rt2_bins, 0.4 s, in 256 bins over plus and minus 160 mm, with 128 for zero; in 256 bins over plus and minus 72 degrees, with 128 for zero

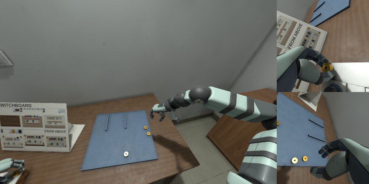R 447 -214 969, -1 0 -100, 70 71 0, 35, tips 13 15 104, 20 63 105, 5 63 105, -9 34 56. L 411 507 844, 0 0 -100, -65 76 0, 20, tips 16 -24 104, 20 -56 105, 5 -57 105, -9 -34 53. Base. Camera 140 -22 1410, 78 -21 -59, -26 -97 0

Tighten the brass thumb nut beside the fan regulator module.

0 127 128 128 128 128 128 143 128 128 128 128 128 128 128 128 128 128 128 128 128 126 127 128 129 209 166 128 132 128 128 124 128 128 125 128 128 128 128 128 128 128
